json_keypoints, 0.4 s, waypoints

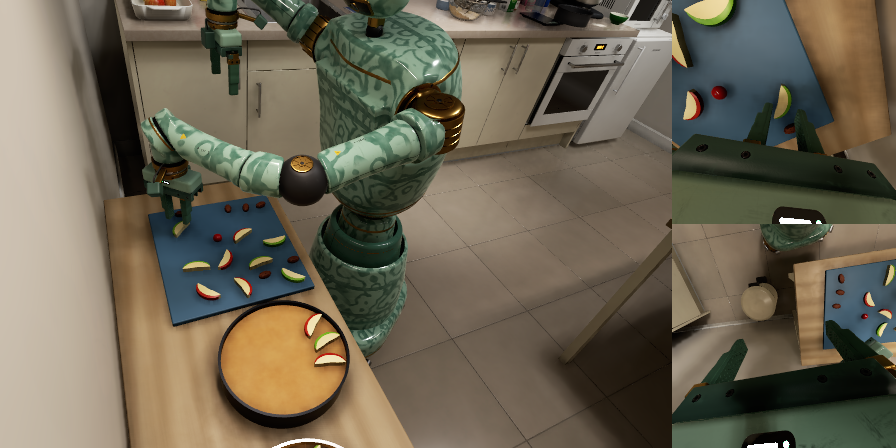R 407 -164 271, 0 0 -100, 0 100 0, 110. L 588 26 51, -1 1 -100, 67 -74 -1, 32. Base. Camera 730 792 704, -46 -60 -65, -85 50 14
{"right": {"points": [406.8, -163.7, 391.3, 406.7, -228.7, 271.3, 406.6, -98.7, 271.2]}, "left": {"points": [588.5, 25.3, 171.4, 605.3, 7.1, 51.1, 570.1, 45.6, 51.7]}, "base": [0.0, 0.0, 0.000]}

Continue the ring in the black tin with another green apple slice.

{"right": {"points": [406.8, -163.7, 391.2, 406.7, -228.7, 271.2, 406.7, -98.7, 271.2]}, "left": {"points": [588.1, 27.5, 152.2, 604.8, 10.1, 32.2, 571.7, 46.4, 32.3]}}
